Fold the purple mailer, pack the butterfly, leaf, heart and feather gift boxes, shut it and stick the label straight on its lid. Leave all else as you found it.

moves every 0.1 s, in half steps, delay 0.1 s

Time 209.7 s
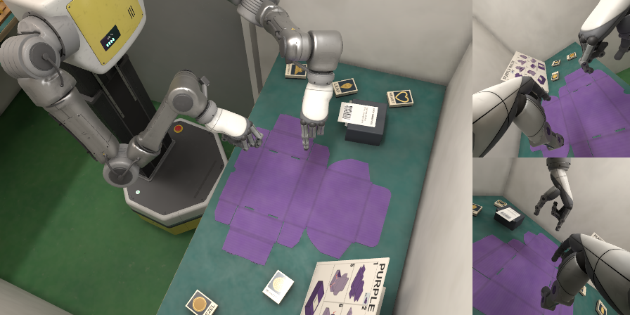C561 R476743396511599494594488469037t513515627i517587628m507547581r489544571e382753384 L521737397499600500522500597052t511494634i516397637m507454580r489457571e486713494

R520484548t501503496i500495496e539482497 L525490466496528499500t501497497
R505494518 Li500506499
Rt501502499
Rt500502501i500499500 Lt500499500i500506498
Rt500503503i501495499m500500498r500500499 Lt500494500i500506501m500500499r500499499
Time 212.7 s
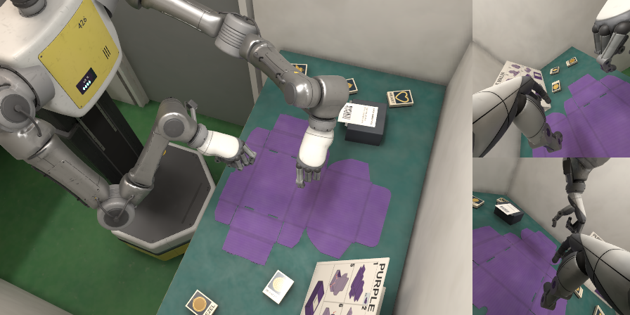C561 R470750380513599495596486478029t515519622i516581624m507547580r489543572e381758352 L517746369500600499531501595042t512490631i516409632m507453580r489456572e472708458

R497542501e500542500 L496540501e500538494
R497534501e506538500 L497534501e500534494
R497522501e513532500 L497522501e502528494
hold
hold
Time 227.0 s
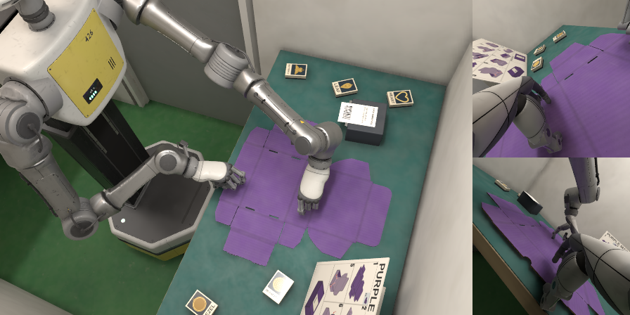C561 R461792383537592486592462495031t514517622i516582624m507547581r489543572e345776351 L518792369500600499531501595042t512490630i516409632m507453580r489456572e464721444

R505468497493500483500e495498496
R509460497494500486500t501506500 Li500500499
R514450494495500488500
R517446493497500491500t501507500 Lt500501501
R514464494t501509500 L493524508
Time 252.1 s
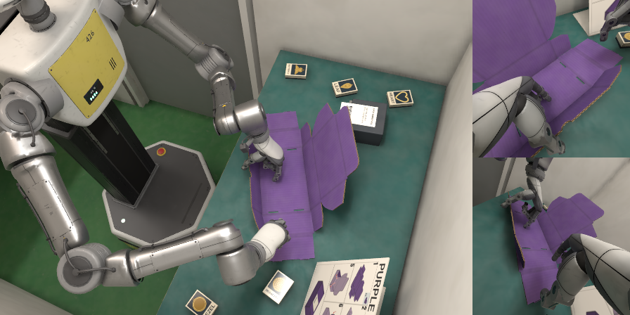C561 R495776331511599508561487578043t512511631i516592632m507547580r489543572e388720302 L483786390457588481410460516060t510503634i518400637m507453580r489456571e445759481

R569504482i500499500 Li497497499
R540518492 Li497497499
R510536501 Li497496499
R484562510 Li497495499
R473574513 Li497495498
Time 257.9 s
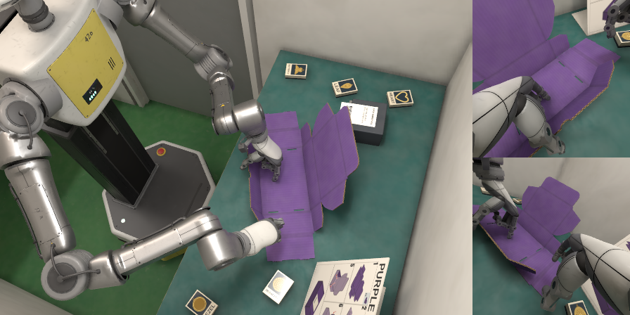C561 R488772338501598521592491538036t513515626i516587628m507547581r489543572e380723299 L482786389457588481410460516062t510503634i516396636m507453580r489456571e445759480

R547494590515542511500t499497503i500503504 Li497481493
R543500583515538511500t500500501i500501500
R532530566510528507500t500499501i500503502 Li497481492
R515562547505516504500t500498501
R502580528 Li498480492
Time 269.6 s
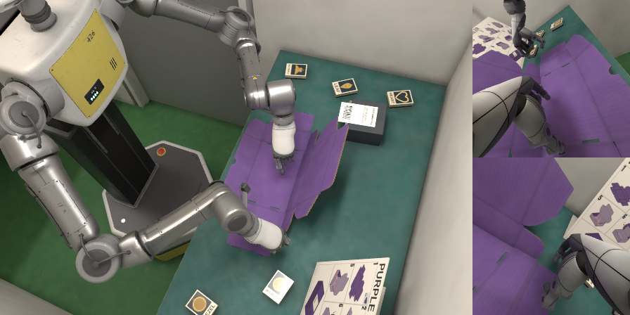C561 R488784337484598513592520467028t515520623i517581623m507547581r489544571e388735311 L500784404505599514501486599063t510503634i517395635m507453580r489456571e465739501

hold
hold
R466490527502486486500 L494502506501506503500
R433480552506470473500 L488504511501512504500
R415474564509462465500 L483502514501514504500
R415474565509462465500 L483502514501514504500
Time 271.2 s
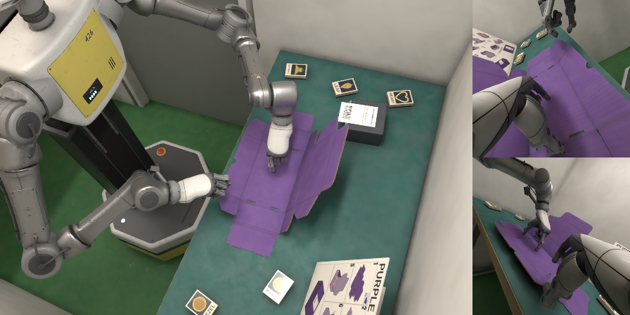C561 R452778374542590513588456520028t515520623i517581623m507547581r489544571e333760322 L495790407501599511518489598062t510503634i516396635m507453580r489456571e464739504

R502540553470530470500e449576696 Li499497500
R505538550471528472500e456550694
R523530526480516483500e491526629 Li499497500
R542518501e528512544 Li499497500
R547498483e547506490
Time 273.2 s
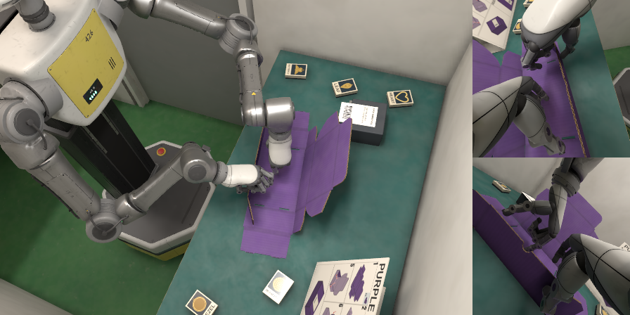C561 R482783376528595490596472509034t514514623i517581623m507547581r489544571e368771347 L492785404481588543482454587063t510503634i513395635m507453580r489456571e468735487

Rt503519498 L479524506504450514500i508496500
Rt503519497 L477524507501452511500
Rt503517497 L477524507499452510500
L474524502499450510500i505497500e474532517
L471524499500448508500
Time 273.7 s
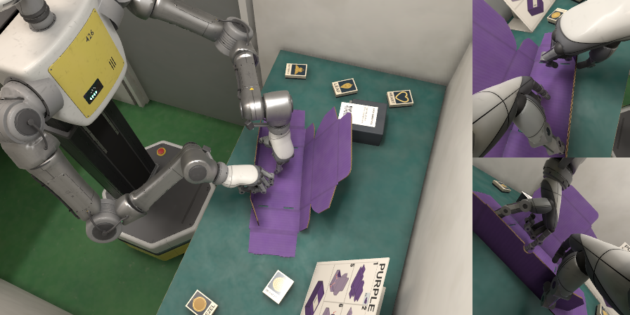C561 R482783376529595490596472509027t515521623i517581623m507547581r489544571e368771347 L489785404460588524450457575064t510504634i518394635m507453580r489456571e463742492

L470524497498448508500t500499500
Rt502510497 L470524495500448508500
Rt502509498 L473524492502450507500i500499500
Rt502508498 L479522493504468508500i499499500
Li498499500
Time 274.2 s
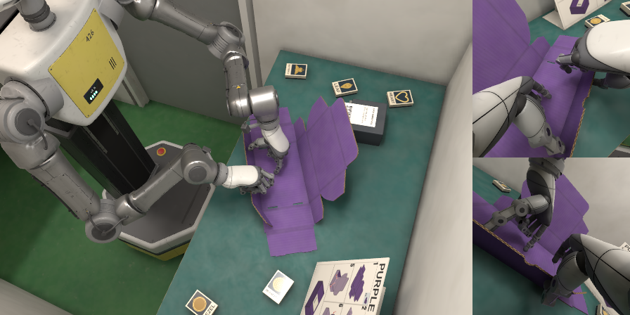C561 R482783375529595490596472509024t515524622i517581623m507547581r489544571e367771347 L485786401454589497421461548063t510503633i521394636m507453580r489456571e455750496

Rt502508498 L485522500506496508500i497499500
Rt501507498 Lt500500501i497499500
Li496499500
Lt500501500i496499499
Rt501508498 Li497499499
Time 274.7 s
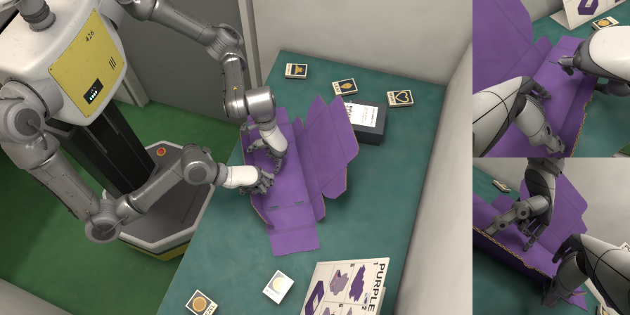C561 R482784375529595490595472509027t515521622i517581623m507547581r489544571e367771347 L485786401454589495419461544062t510502634i520394636m507453580r489456571e454751495

Li497499498
Lt500501500i496498498
R497492503t501508498 Li496498497
R484476497 Li495498496
R476458488502502501500t501507498 Li496496495
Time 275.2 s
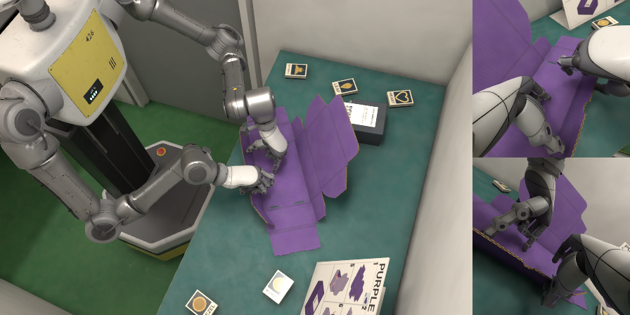C561 R482783376529595490595472509026t515522622i517581623m507547581r489544571e366771346 L484786400454589495419461544062t510502634i518395636m507453580r489456571e454751495

R494440473505500506500t501505498 Li495497497
R526438458510496516500t501504498 Lt500501499
R562466444516492528500t499497501 Li496500501
R587494435524490537500t499494502
R596506429527490540500t499494502 Li496502502
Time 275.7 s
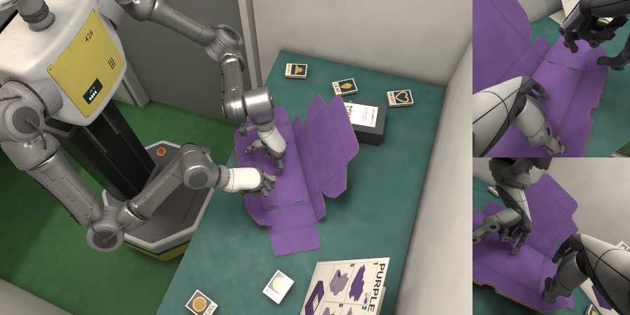C561 R485772367519598498598482510021t516527620i517581623m507547581r489544571e377763338 L484786400455589495419461544065t510503633i516391632m507453580r489456571e454752495

R596508429525492539500t499496501 L496518507507500511500t500499500
R592516434515500532500 L496516507510500514500i496501501
R589528438505508523500 L498514506512500514500i497501501
R583542442495512515500 L499512504512500514500
R574550450489514509500 L499512504512500516500
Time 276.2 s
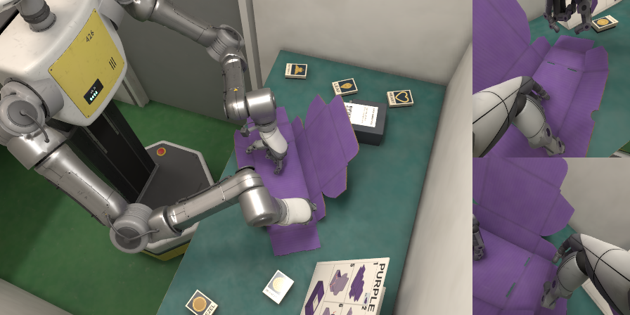C561 R511777348485598516598513512027t515521622i517581623m507547581r489544571e410737335 L484785400452588498421458544063t510503633i516395635m507453580r489456571e456750493

R556560469488512505500 L499510504512502516500
R535566490 L501508504510502514500
R515562500 L499508504510502514500
R500548500 L501506504511500512500i498499499
R488526498 L499504502511500512500
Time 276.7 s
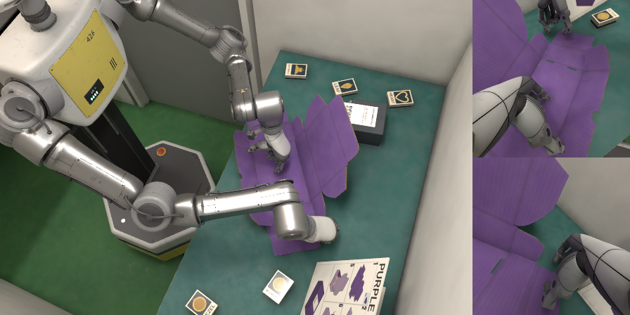C561 R522790343481597512598518505027t515520622i517581623m507547581r489544571e420731343 L486785399447584503425451543062t510503633i515396636m507453580r489456571e459747489

R482508498 L501502503509500511500i499499499
R470500495498504499500 Li499498499
R461498492497506501500
R457500491497510501500 L496504505503500503500
R457500491497512501500 Li500497500
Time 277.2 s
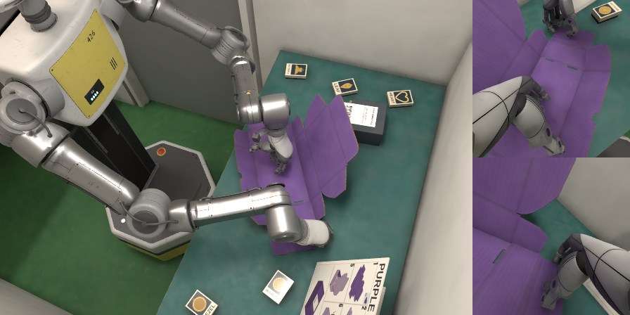C561 R516793342482598511598518502028t515520622i516582624m507547581r489544571e411740339 L486784399442581508428445542061t510503633i515397635m507453580r489456571e460745487

R457500491497514501500 Li500495499
R456500493499514502500 Li500494499
R456500493499512504500 Li500492499
R458500495497512503500
R457500497497512503500 Li500491498
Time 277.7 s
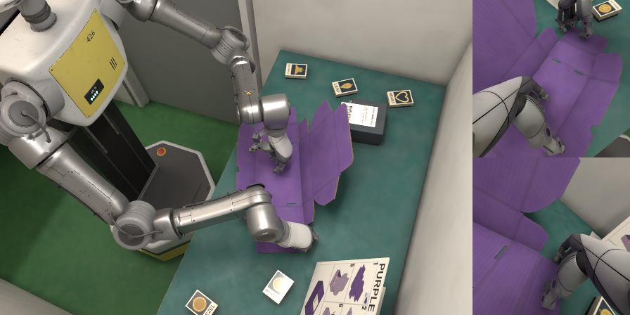C561 R506793339483598511598518490028t515520622i516583624m507547581r489544571e402746335 L486784399442581508428444542060t510503633i515399636m507453580r489456571e460745486

R456502499499514504500i501497499e468518488 Li500490497
R456502501499514502500i501496499e468518490 Li501489497
R456500501497512501500 Li501488497
R455500503497512503500i500496500 Li501488497
R456500505497512503500 Li500488497
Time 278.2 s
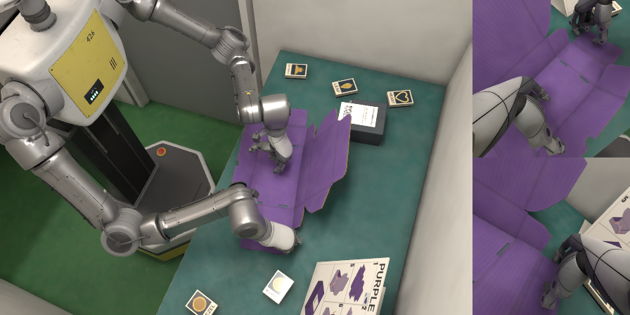C561 R493793338483598511595519477028t515520622i517583623m507547581r489544571e390753332 L486784399442581508428444541061t510503633i516398636m507453580r489456571e460745486

R458500506499512504500i500496500 Li500488497
R463500505499512504500 L499502502i500488497
R487496500i501496499 L499494502
R509486497 L499484502i500489497
R513454498500500500500 L499478502
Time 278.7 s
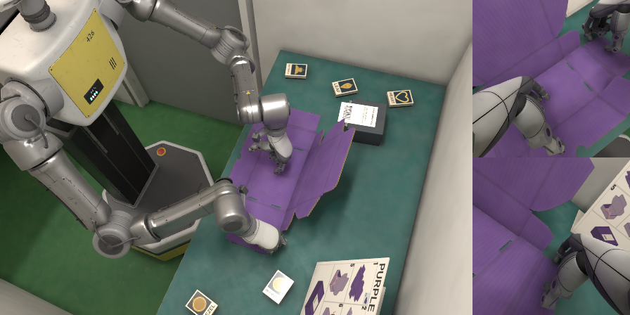C561 R486793339482598511592520468027t515520622i517579623m507547581r489544571e386756333 L486783399442581508428444541066t510503633i516388634m507453580r489456571e461745486

R506430500i500502501 L499476502i500504502
R500448500i499503501 Li500509503
R497480501 L497494501
Li500506501
Li500502500
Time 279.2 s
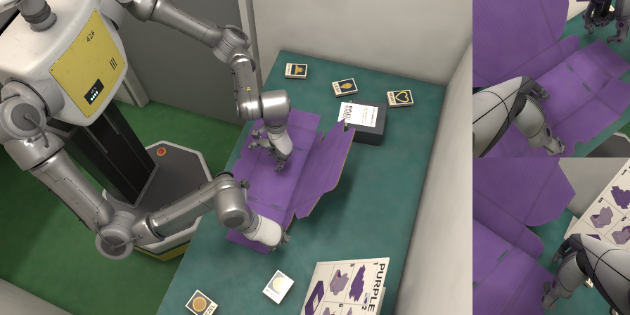C561 R488783338483598511592520468028t515520622i516581624m507547581r489544571e388753331 L486780399442581508428444541063t510503633i516393635m507453580r489456571e462744486

hold
hold
R479492521501498490500 L496500505502494507500
R450480547503494476500 L497502510503486518500
R429472566504490466500 L499502510503482524500
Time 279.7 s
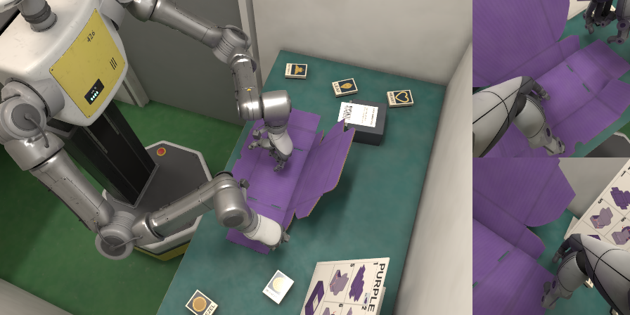C561 R487782340485598511593518468028t515520622i516581624m507547581r489544571e386755331 L486780400440579508429442540062t510503633i516395635m507453580r489456571e462744486

R423470572505490464500 L497502510503482524500
R423474572505490464500 L498510508501486517500
R425476573507490464500 L499518504501492509500
R431478573503488463500 L499522502
R439482573498490466500 L499522502
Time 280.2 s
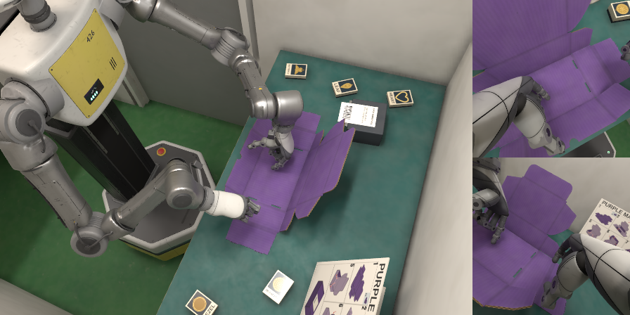C561 R469775358516598515596488477028t515520622i516581624m507547581r489544571e359768337 L485782401426567500436429529062t510503633i516395635m507453580r489456571e460745485

R454492574489490469500 L495522503
R472502575478492470500 L492520504501500503500i500493499
R487510576469494471500 L492516504i499489498
R497516577462494473500e470520570 Li499486498
R503520578458494474500e477518568 Li499484497
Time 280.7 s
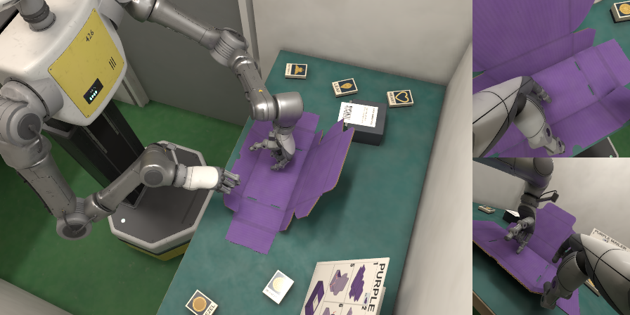C561 R460773377543590503590458489028t515520622i516581624m507547581r489544571e340776353 L486784401428569499434431529057t510503633i517405637m507453580r489456571e460745484

R505520577456496474500e477514573 Li499482497
R501530563465496478500e478508550 Li499480496
R496544541479496487500e482500509 Li499478495
R500544515491498495500e495498488 Li498476494
R511528497 Li498475493
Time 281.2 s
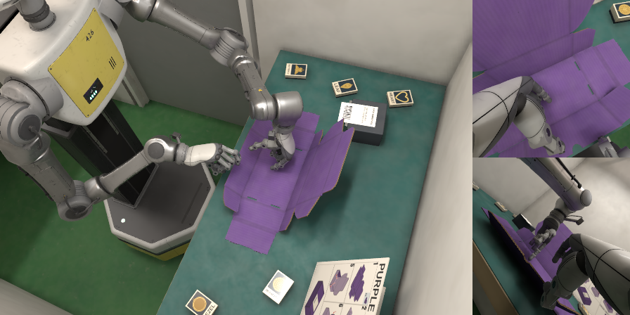C561 R460782393560577476580441509028t515520622i516581624m507547581r489544571e334779366 L486783401428569499434431530058t510503633i517404637m507453580r489456571e460745485

R521518492 Li498474492
R524514491 Li499472491
R526506489501500503500 Li499470490
R531492489503500505500 Li499469489
R533482487505500510500 Li499468488
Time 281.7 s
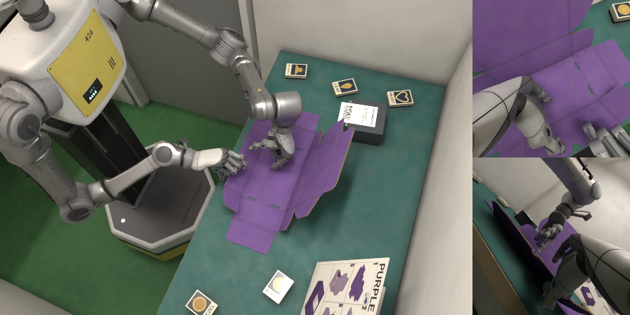C561 R465785391559577477580441509028t515520622i516581624m507547581r489544571e338779365 L486783401428569499434431530058t510503633i516404638m507453580r489456571e460745484

R531476487506500514500 Li499470488
R529478488505500516500 Li500471489
R528482490505500516500 Li500473489
R526486489506500514500 Li500474490
R524490491505500512500e544490480 Li500476490
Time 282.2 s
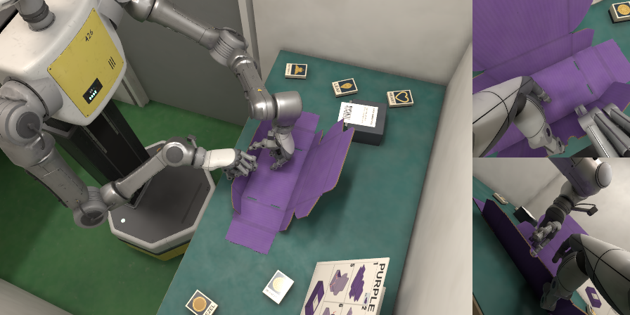C561 R473781388549585481587451506030t514518623i516581624m507547581r489544571e352777360 L486783401428569499434431530058t510503633i516403638m507453580r489456571e460745484

R517492493502500507500t501503499 Li499475493
Rt501504499 Li499474494
Rt501505499 L492514504499500496500
R500498500500500500500t501505499 L486516506497498484500i499472494
Rt501505499 L483520507493500475500i499470493
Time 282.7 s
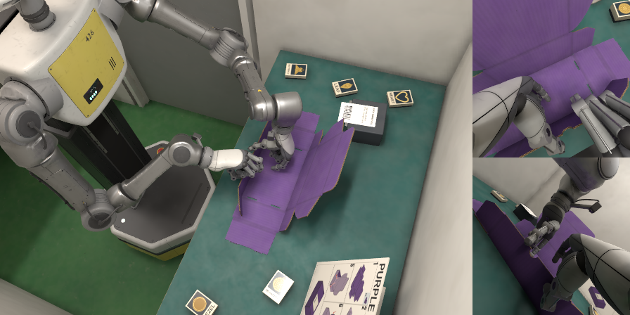C561 R476780387545588483590456505030t514518622i516581624m507547581r489544571e358776358 L485784401430572498431434530059t510503633i517402634m507453580r489456571e459747487

Rt501505500 L482524509492506472500i499470492
Rt501505500 L488526511495516477500i499469491
L495524511496524486500
L501524511498532493500
L503526511501536498500
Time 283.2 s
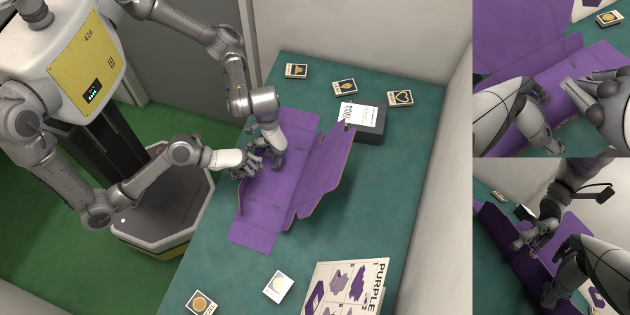C561 R476780387545588483589456505027t515521622i516581624m507547581r489544571e358776358 L484785403449586499423455545062t510503633i516396636m507453580r489456571e456750495

L505526512503536499500
L504526514504536499500
Rt500502500 L501524511505528504500
L498524506
Rt500501500 Li500480491
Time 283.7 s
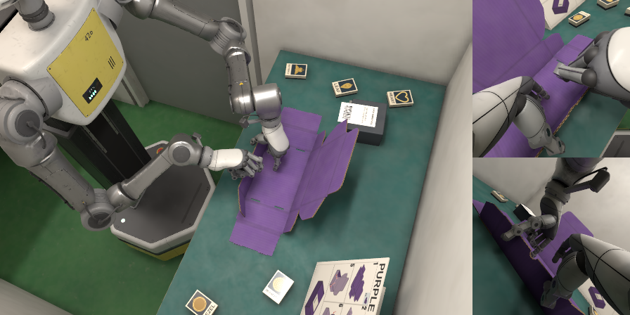C561 R476780387545588482590456505027t515521622i516581624m507547581r489544571e358776358 L485786406457590511436461566065t510503633i515390634m507453580r489456571e459747498

Li501483493
Li501487494
L497524503508504509500i502489495
L499524504508510509500i502490496
R490496484500496500500t500499500i500501500 L500522506508514509500i502492497
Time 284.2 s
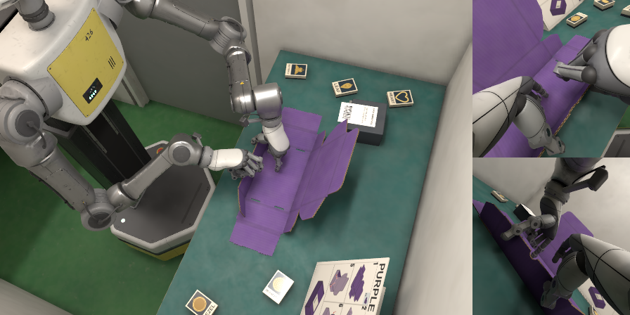C561 R476780387544588482590456505027t515521622i516581624m507547581r489544571e358776358 L486786406458590511436462567067t510503633i515387632m507453580r489456571e459746498

R472490464500490500500t500500499i500499500 L500522506508516509500t500500501i502493499
R458484439503486505500t499496501i500503501 L498522506508512509500i502494499
R456478421508482515500t499498501i500500499 Li502495499
R457478417508476521500t499496503i500503502 Li503496499
R458482428505470523500t499497502e482420356 L495524503508504509500i503498500
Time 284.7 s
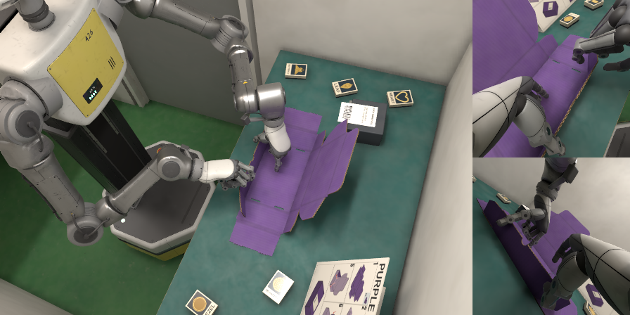C561 R468776373540591490591461515030t514519623i516583624m507547581r489544571e351768334 L487786406459590514442462572069t509505634i515388633m507453580r489456571e460745498

R459490443502464521500t499496503i500504504 Lt500497501i503499500
R461494458500458521500t500498502i500502502 Lt501496501i504500500
R462500467500454521500t499497503i500503503 Lt501495501i504500500
R463504470500452521500t499497502 Li504501501
R465506470500454519500i500503503 Lt501494501i503503501
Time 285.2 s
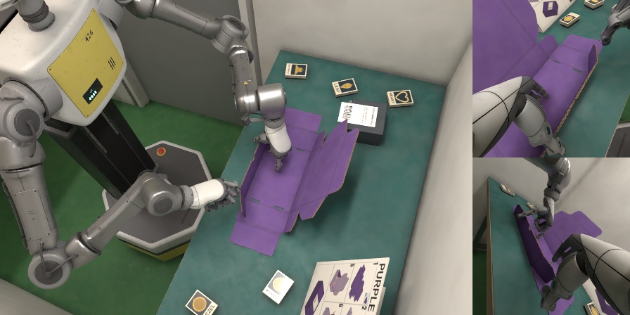C561 R456775361524597502585478548037t513514627i516588629m507547581r489544571e348741303 L487786406459590515442462572068t509505634i516389634m507453580r489456571e460745498

R469508471499456516500t500498502i500503503 Li503503501
R479524479500468513500i500502502 Li502504501
R492546487501482509500 Lt501495500i502505501
R500562494t500499501 Lt501494500i502506502
R507564498 Li502507502
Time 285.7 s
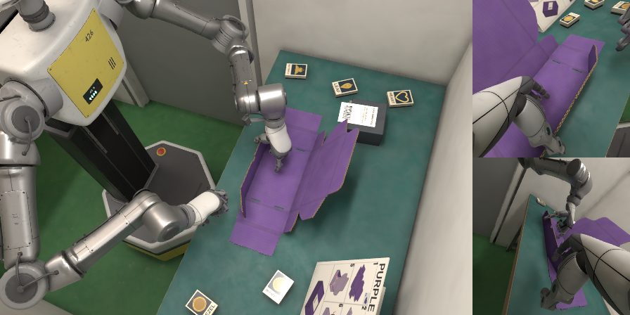C561 R450782356512599507570487570041t513512630i516591632m507547581r489544571e350727294 L487786406459590515442462572065t510503633i517390634m507453580r489456571e460745498

R511548497 Li502508502
R516520497 Li502508502
R514504496 Lt500498501i502509502
Li502510503
Lt500498501i501511503
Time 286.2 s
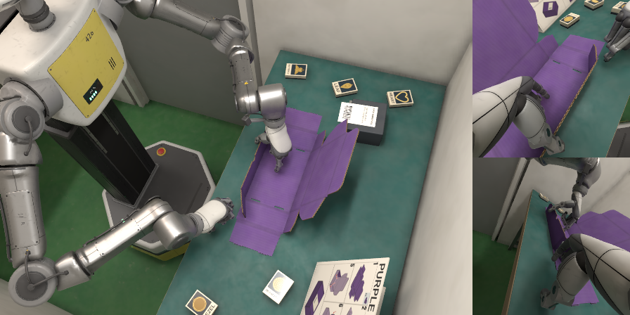C561 R453790354512599507570487570042t512511630i516591632m507547581r489544571e353730296 L487786406459590514442462572064t510502633i517391634m507453580r489456571e460745498

R499498502 Li501512503
hold
R516498497 Li502513502
R540496487
R556494488 Li502514502
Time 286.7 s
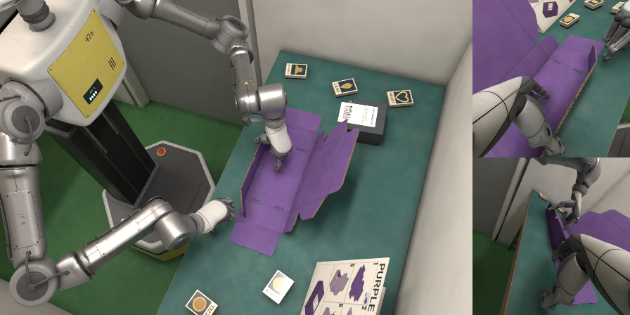C561 R454790354512599507570487570042t512511630i516591632m507547581r489544571e353730296 L487786406459590514442462572065t510503634i516391635m507453580r489456571e460745498

R562492496 Li501513502
R560492510
R555494524
R541496523 Li500506501
Li500504501
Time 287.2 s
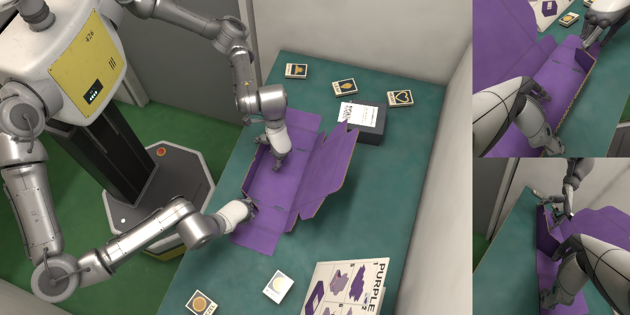C561 R469789354512599507570487570041t512511630i516590632m507547581r489544571e367730299 L487786406458590515443461572060t510504633i518401636m507453580r489456571e460745498

R503498503 Li499501501
Ri500501500 Lt501495501i499499500
Li499496500
R502500507 L493520508i499495499
R513500525 Li498494499
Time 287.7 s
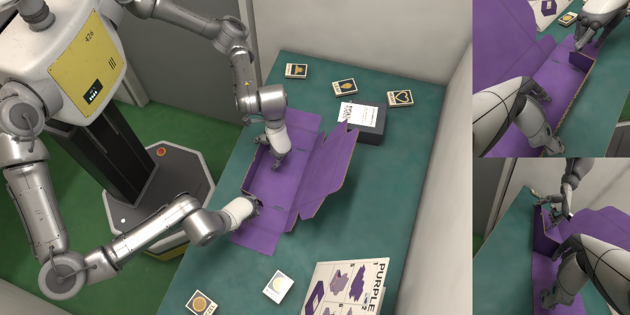C561 R471789356512599507570487570041t512511630i516590632m507547581r489544571e370731300 L487786406458589515443461572058t510503634i517403637m507453580r489456571e460745498

R524498545i500501500 Li498492498
R521500559 Lt500497501i498491498
R509502564 Li498490497
R495502561i500501500 Li498489497
R485502554 Li498487497
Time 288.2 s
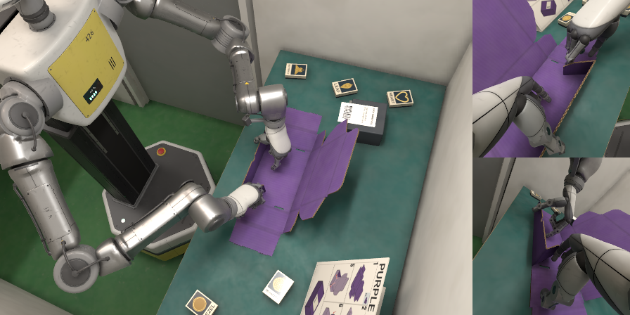C561 R475789367512599507570487570042t512511630i516591632m507547581r489544571e375736305 L487786406458589515444461573060t510503634i517402637m507453580r489456571e460745498

R481504540 Li498487497
R483504526 Li498486497
R489502513 Li498485497
R499500497 Li498484497
R517498459 Lt501496501i498483496
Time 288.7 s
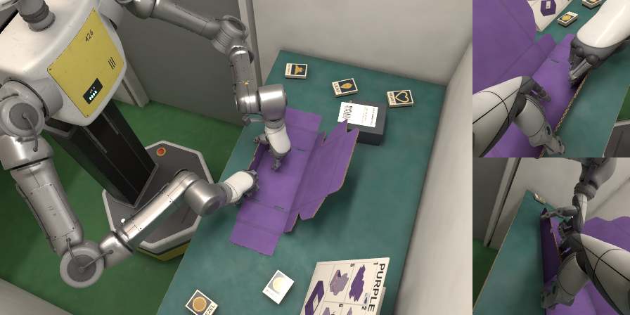C561 R471789376512599507570487570042t512511630i516591632m507547581r489544571e374741309 L486786406458589516444461573060t510503634i516400636m507453580r489456571e460745498

R531494422 Li498482495
R528482404 Li498482495
R524470405i500499500 Li498481494
R530456411 Li498479494
R542446421 Li498478493
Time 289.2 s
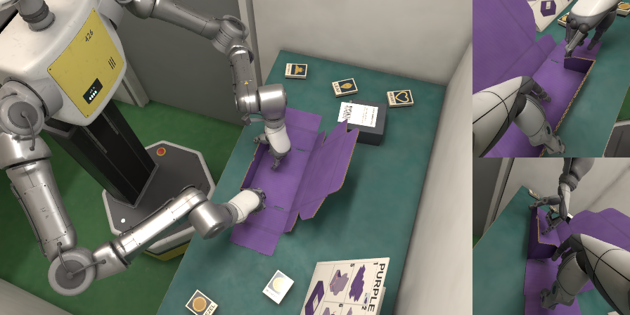C561 R477785355512599507570487570042t512511630i516591632m507547581r489544571e375727300 L486786406458589516444461573059t510503634i516401638m507453580r489456571e460745498

R553452433 Li498477492
R560468443 Li498476491
R566486456
R570498465 Lt500497500i498475490
R572502470 Li498475490
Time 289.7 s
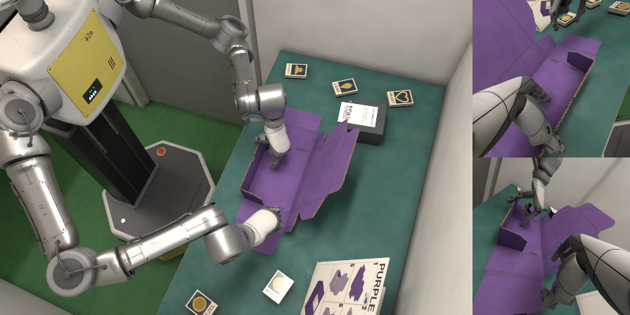C561 R492776339512599507570486570042t512511630i516591632m507547581r489544571e388720301 L486786406458589516444461573059t510502634i516400637m507453580r489456571e460745498

R567506473 Lt500498500i498477490
R543520484 Li499479491
R513538498 Lt500499500i499481491
R486560510 Lt500499500
R474570517 Li498481495
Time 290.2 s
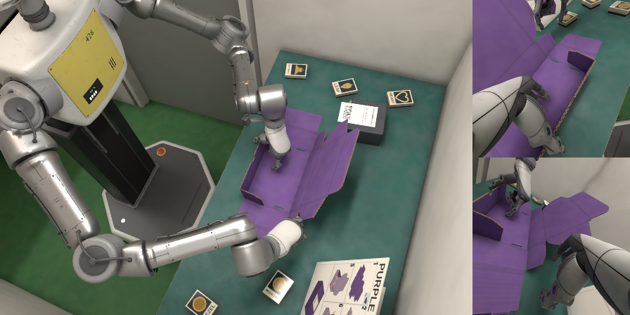C561 R503780335511599507570487570042t512511630i516591632m507547581r489544571e396721307 L486787406457589516444460573061t510503634i517399634m507453580r489456571e460745498

R479550512
Li498480497
hold
Li498479496
Lt500497501i498478495
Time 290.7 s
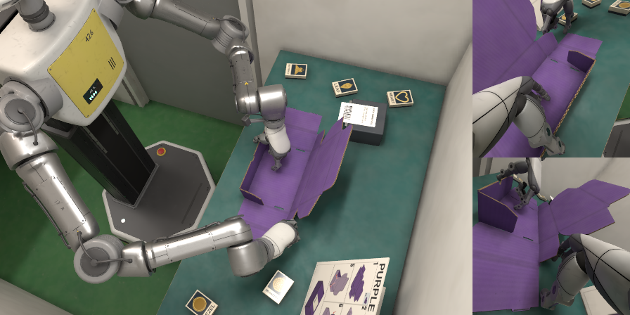C561 R500790337512599507570487570042t512511630i516591632m507547581r489544571e393726308 L486786406457589516444460572061t510503633i516399634m507453580r489456571e460745498

Li498477494
R501502503
R503502503i501500500 Li499476492
R504502501 Li499476492
Lt500498500i499475492
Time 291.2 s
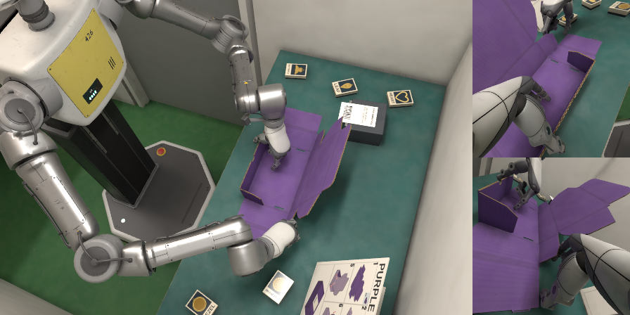C561 R500790337512599507570487570042t512511630i516590632m507547581r489544571e393726309 L486786406458589515444461573060t510503634i516399636m507453580r489456571e460745498

hold
Ri500501500
R486496506 Lt500499500i498474491
R459488518 Li498473490
R443482535 Li498472490
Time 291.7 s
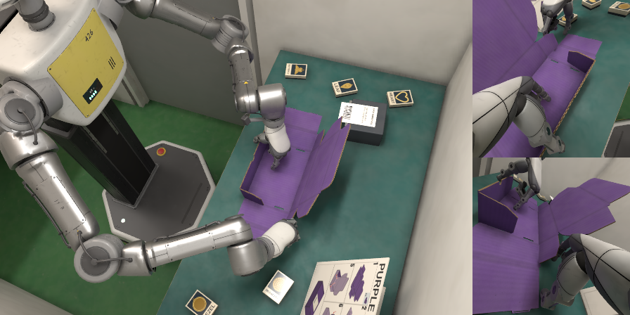C561 R498789338512599507570487570042t512511630i516591632m507547581r489544571e389726306 L486786406458589515444461573059t510502634i516400637m507453580r489456571e460745498

R447478548 Li498471489
R464482562 Lt500499500i499471489
R481490574 Lt500500501i499470489
R501498582 Lt500500501i499470489
R520508576 Lt500499500i499470489
